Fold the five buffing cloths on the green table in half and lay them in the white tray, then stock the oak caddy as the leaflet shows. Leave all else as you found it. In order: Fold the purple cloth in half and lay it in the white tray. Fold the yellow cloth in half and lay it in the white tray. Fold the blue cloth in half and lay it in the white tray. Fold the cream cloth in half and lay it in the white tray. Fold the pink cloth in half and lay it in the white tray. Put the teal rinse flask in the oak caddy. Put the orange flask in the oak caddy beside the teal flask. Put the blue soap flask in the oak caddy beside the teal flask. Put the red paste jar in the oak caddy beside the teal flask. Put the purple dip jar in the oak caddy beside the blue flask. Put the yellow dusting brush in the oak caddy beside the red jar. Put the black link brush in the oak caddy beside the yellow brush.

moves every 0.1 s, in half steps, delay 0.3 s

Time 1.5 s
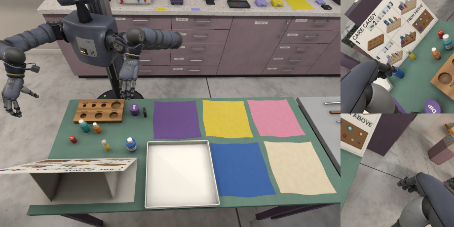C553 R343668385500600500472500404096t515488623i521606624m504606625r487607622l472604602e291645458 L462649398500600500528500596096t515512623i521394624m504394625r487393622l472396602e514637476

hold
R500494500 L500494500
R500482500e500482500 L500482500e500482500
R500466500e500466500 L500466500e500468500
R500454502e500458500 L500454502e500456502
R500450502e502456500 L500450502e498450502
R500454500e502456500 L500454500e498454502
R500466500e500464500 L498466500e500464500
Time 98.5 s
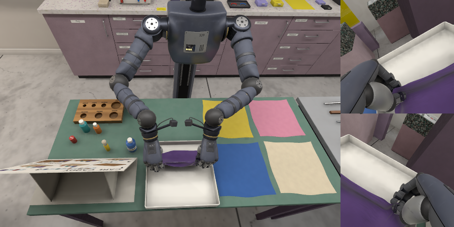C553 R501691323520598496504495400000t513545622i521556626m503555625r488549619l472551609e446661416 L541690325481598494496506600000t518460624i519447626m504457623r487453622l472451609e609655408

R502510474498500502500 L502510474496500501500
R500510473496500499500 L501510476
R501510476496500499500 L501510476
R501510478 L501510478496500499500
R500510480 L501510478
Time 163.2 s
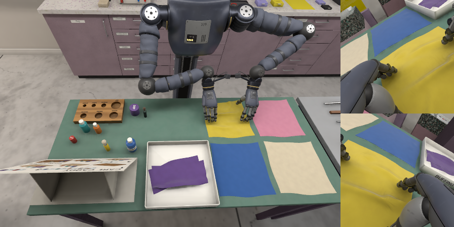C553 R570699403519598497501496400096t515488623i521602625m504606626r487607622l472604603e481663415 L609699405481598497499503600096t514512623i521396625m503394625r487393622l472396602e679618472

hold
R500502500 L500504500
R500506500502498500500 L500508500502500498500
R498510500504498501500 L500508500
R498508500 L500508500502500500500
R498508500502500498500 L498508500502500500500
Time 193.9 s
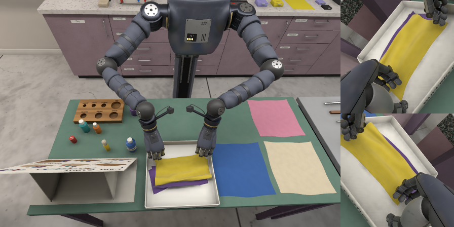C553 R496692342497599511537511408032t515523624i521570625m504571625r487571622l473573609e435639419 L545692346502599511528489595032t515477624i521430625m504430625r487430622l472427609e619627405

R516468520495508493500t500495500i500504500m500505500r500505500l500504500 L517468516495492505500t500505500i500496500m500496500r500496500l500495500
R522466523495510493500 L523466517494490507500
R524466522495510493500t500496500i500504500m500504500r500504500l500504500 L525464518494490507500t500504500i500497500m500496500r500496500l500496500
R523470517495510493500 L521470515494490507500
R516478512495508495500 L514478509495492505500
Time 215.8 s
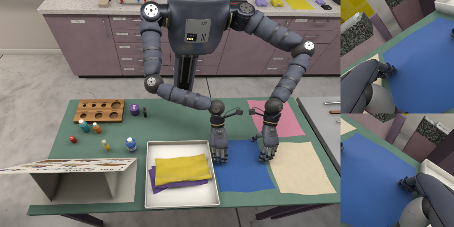C553 R573701346515599492504492400092t516499624i521606624m504606626r487607622l472603603e490652408 L617701349487599491495509600094t517503625i521395624m504394625r487394621l472397603e665622437

R501508523t500493499 L502506521t498503500
R502508519 L502506519
R500508516 L500506516t498505499
R501508513t500494499 L501506513t498506498
R500508508
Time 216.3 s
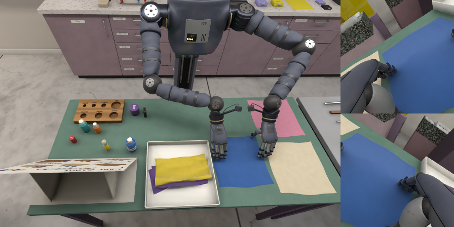C553 R573701352515599492504492400092t517499624i521606624m504606626r487607622l472603603e488654409 L617700353487599491495509600093t517502625i521395624m504394625r487394621l472397603e668622441

L503506505
hold
hold
Rt499493499
hold
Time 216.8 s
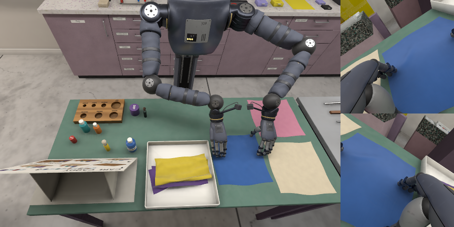C553 R573701353515599492504492400092t517499624i521606624m504606626r487607622l472603603e488655409 L617701355487599491495509600093t516503624i521395624m504394625r487394621l472397603e668622442

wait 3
Rt498493499
hold
R501506504 L502502502
R500500502498500498500 L502498500500500502500
R500494498499498496500t498494498 L501492496499502504500
R499490494499498496500 L498486491499502506500t499504500
R500488490499500496500t500496500 L496486489t500505500
R499490487t500496500 L497490487500500502500
R499494485t500497500 L495496485500500502500
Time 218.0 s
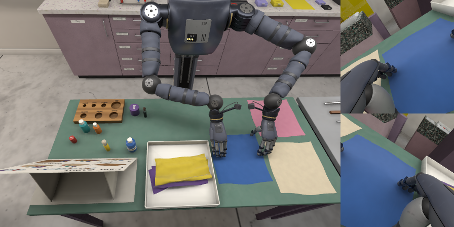C553 R573700353516598493505492400096t515493624i521606624m504606626r487607622l472603603e487655409 L617700355485598491496508600096t515507623i521395624m504394625r487394621l472397603e669622443

R502498482t500499500 L496498483t500501500
R503498476 L495498476
R501498469 L494498470
R500500463500500498500e510484490 L495500466
R500500461 L496500464
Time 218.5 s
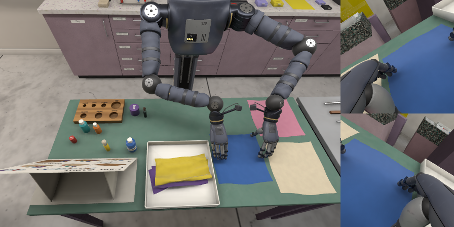C553 R573698349518598492505491400096t515488623i521606624m504606626r487607622l472603603e487654408 L616698351483598491496509600096t515512623i521395624m504394625r487394621l472397603e668621440

R502500462500500500500 L496500462
R502498464 L497500465
R501500467 L499500469
R500498471 L497498475
R500500480 L498498481e486492481
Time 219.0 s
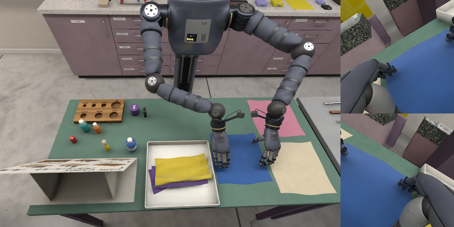C553 R573698339518598493505492400096t515488623i521606624m504606626r487607622l472603603e491650406 L615698341483598491496509600096t515512623i521395624m504394625r487394621l472397603e663621434

R501502488 L501502488e490494488
R500504492 L500504492
R499508494 L499510496
R499512496 L501512496
R500516498 L500514498
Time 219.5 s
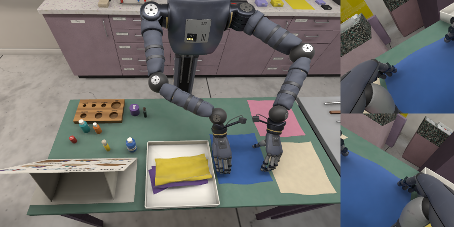C553 R574698333518598493505492400096t515488623i521606624m504606626r487607622l472603603e496648405 L615698336483598491496509600096t515512623i521395624m504394625r487394621l472397603e659621429

R500514500 L498512498
L498508500
L500504500
hold
Rt500499500
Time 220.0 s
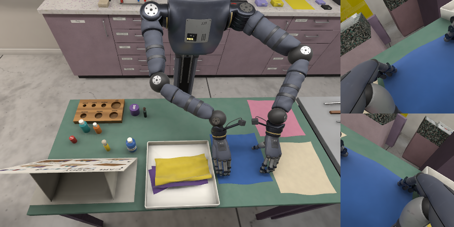C553 R574701332518598493505492400096t515488623i521606624m504606626r487607622l472603603e497648406 L615701335483598491496509600096t515513623i521395624m504394625r487394621l472397603e658622428

R500506500 Lt501499501
R500506498e499494496 L500504498500500500500
R501506496e500488492 L501504496
R500506492e504488493 L500502492t501498501
R500504490e505490495 L500502490t501497501
R500504490e505490495 L501502488t501496502
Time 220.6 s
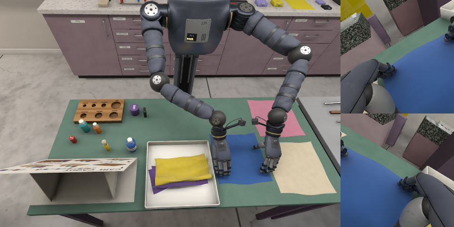C553 R574701332518598493505492400096t515488623i521606624m504606626r487607622l472603603e497647405 L615701335483598491496508600096t515513622i521395624m504394625r487394621l472397603e657622427

R500504490t500504502e505488495 L501502488t501495502
R499502487t500506502e505488495 L501502488
R499502487t500508503e505488495 L501502488t500494502
R499504487e507488495 L503502488
R500502490t500507503e507488495 L503502488
